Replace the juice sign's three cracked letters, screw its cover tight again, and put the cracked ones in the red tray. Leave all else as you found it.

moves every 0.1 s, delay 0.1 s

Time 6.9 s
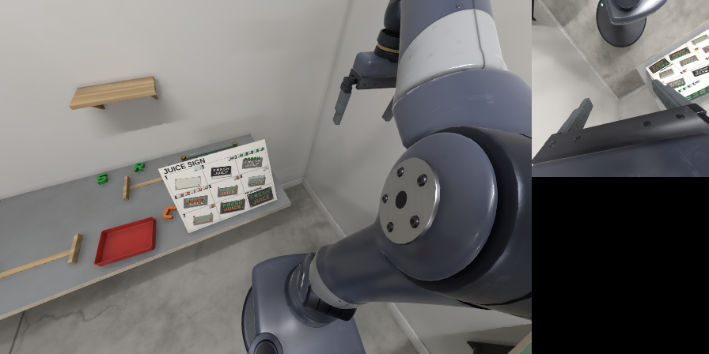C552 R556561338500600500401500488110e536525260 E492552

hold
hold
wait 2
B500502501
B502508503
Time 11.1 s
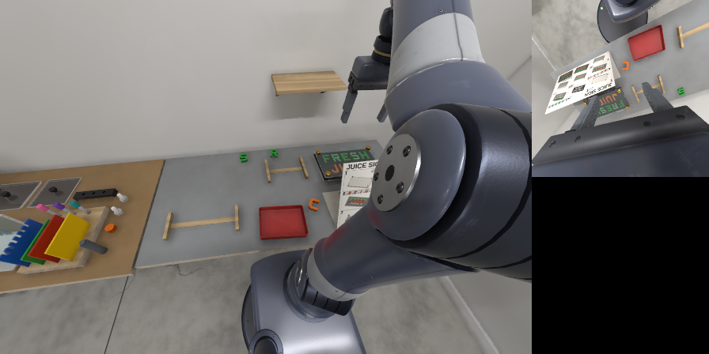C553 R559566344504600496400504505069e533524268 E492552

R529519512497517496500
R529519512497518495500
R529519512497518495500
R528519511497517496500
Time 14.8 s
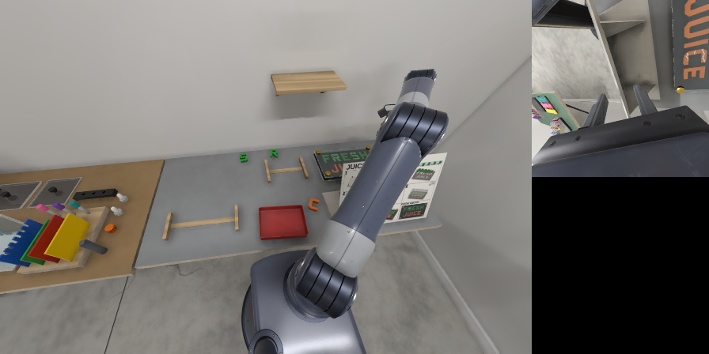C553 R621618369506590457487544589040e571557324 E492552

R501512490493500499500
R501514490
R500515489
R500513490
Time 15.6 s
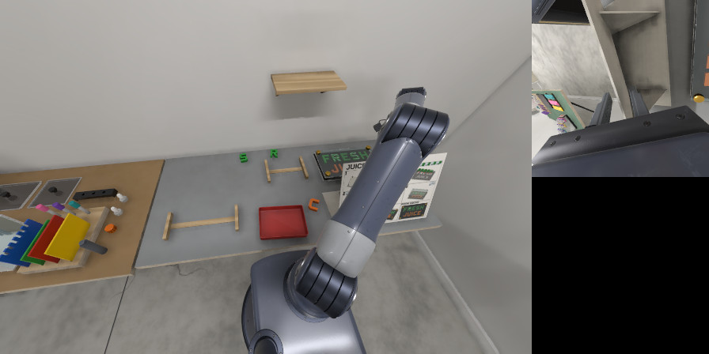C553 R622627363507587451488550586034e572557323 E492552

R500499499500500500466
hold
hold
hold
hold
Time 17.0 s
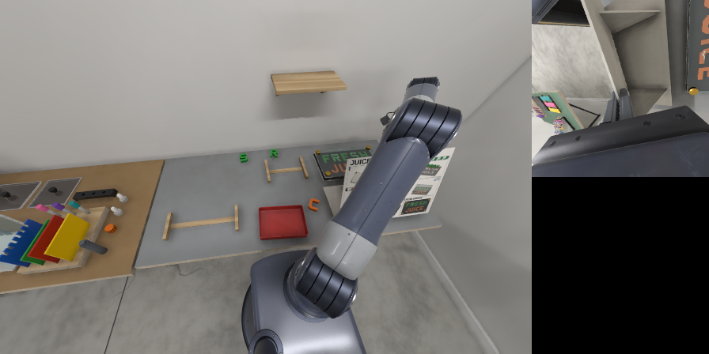C553 R622616361505591459487541590003e570551317 E492552

R501472493506500500500
R500481495504500500500
R500489497
hold
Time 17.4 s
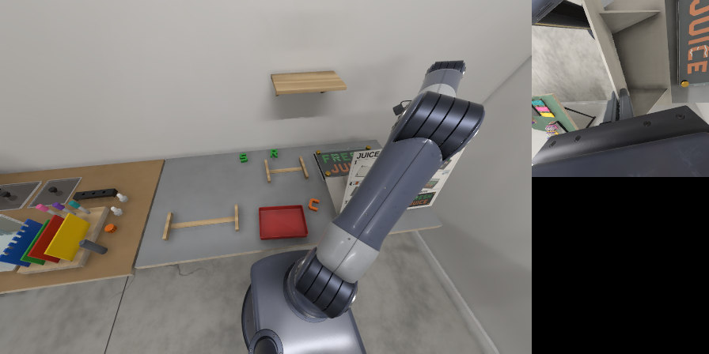C553 R622607359505594466487534593003e568546312 E492552

R499499500500500500500
R499499500
R498499499
R490499498
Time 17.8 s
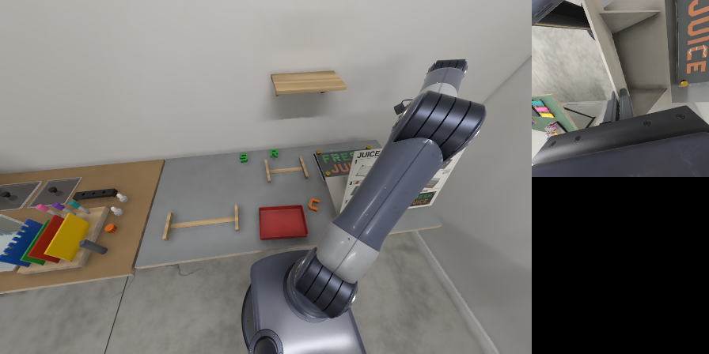C553 R622607359505594466487534593003e568546312 E492552

R480498497
R470498496
R463498495
R454498494
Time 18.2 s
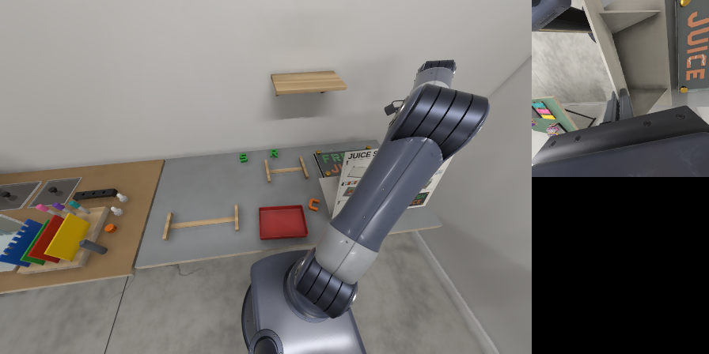C553 R610607358505594466487534593003e561540308 E492552

R448498493
R446498493
R446498493
R445498493
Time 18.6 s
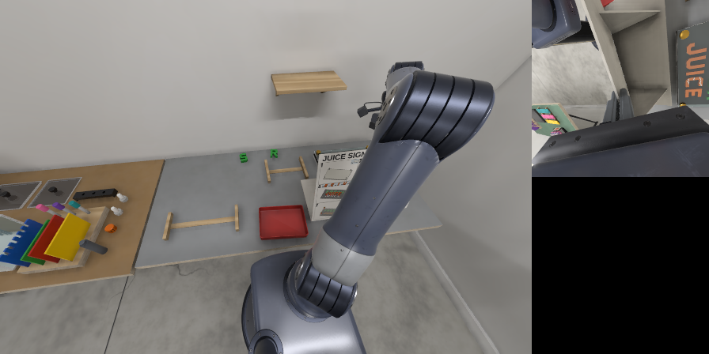C553 R587607355505594466487534593003e549533300 E492552

R445498494
R446499494
R446499494
R445498494
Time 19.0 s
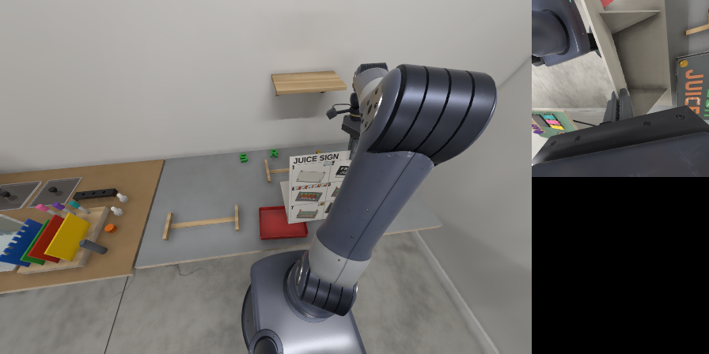C553 R563607352505594466487534593003e540529293 E492552

R445498494
R445499494
R445499494
R445499494500500501500
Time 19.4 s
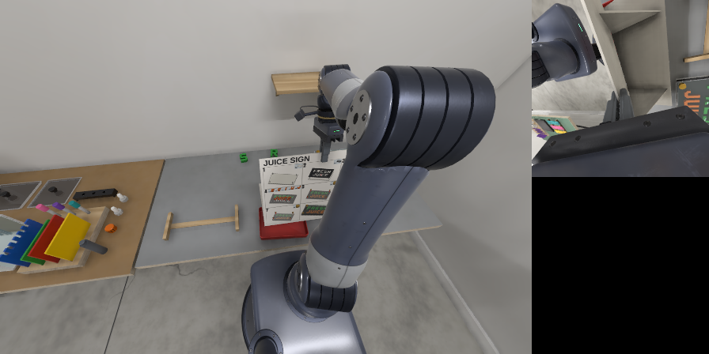C553 R539607349505594466487534593003e534527289 E492552

R446498494
R446498494
R445499494
R446499494
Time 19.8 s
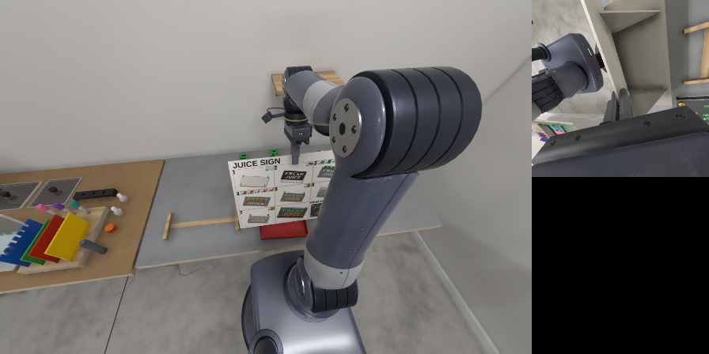C553 R516607346505594466487534593003e528527287 E492552

R445499494
R445499495
R446499495
R445499495
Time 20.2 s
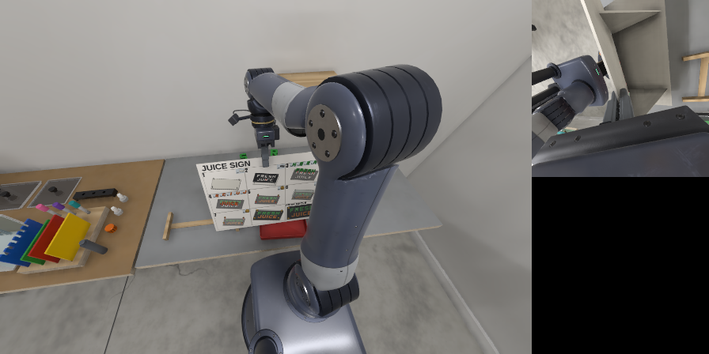C553 R492607343505594466487534593003e522528289 E492552

R446499495
R445499494
R444498494500501501500
R445498494
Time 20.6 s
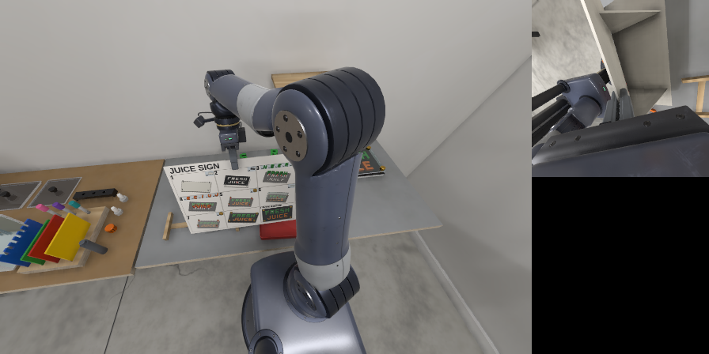C553 R468607341505594466488534593003e513531294 E492552

R446499494
R446499495
R446499495
R447499494
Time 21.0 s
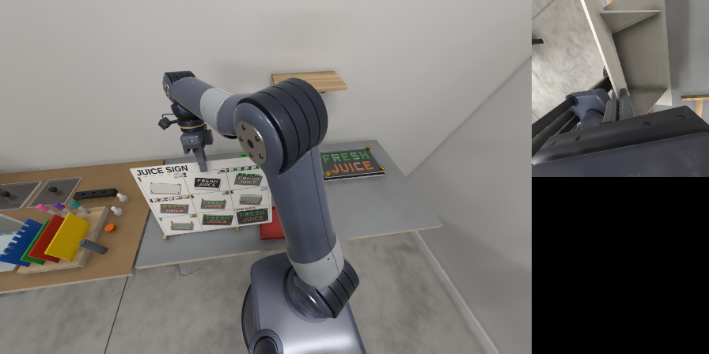C553 R444607338505594466488534593003e500537299 E492552

R451500494
R457502496498500501500
R465506499496500500500
R479514504492500499500
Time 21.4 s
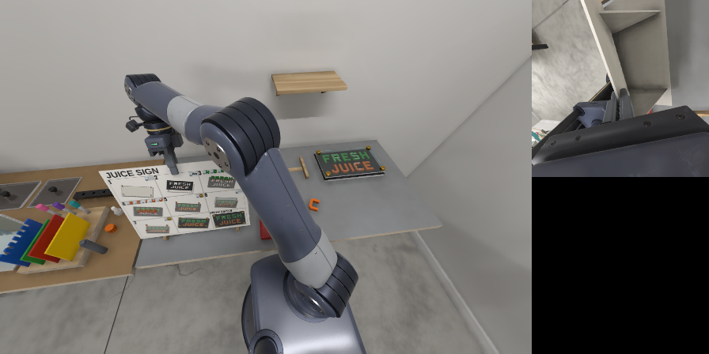C553 R425608336505593464488537592003e487547304 E492552

R490519507489500499500
R498518508490500500500
R500514505494500500500
R501511501
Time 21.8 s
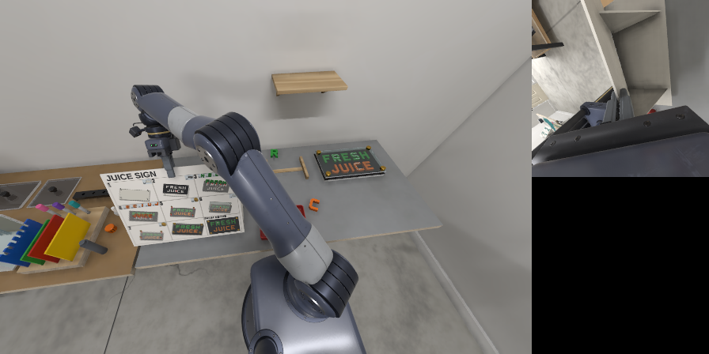C553 R422616339506587452488549586003e481557312 E492552

R502510499499500499500
R502505499
R501501499499500500500
R501498499
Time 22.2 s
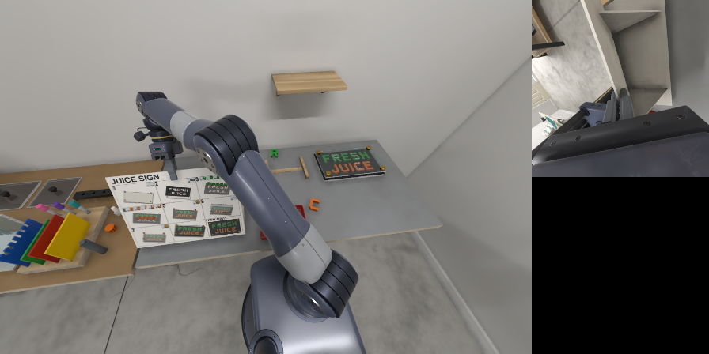C553 R421619339507587451488550586003e481558312 E492552

hold
hold
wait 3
R503498499
R504498499
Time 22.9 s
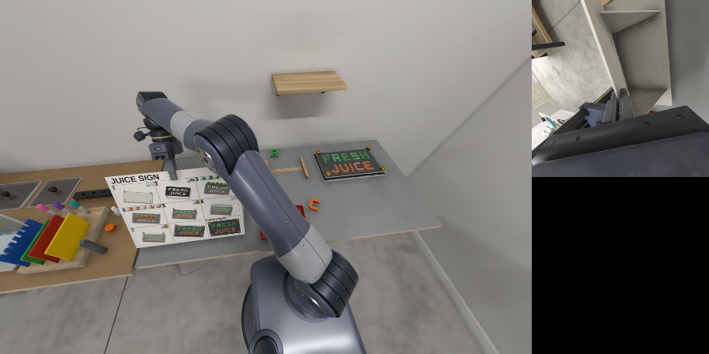C553 R422619339507587451488550586003e481557312 E492552

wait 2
R501499499
hold
R501500499
R501501499
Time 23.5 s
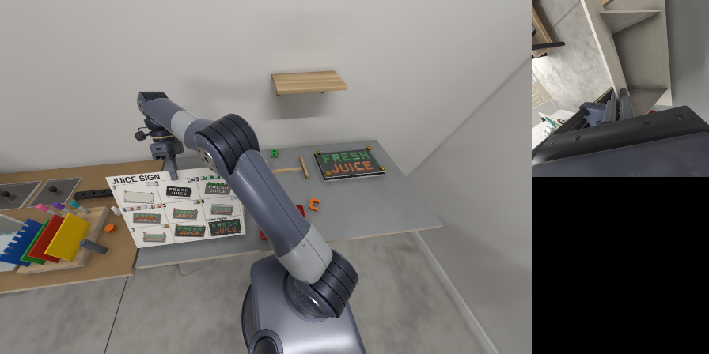C553 R422619339507587451488549586003e481557312 E492552

R501502499
R501502498
R501503498
R501498499
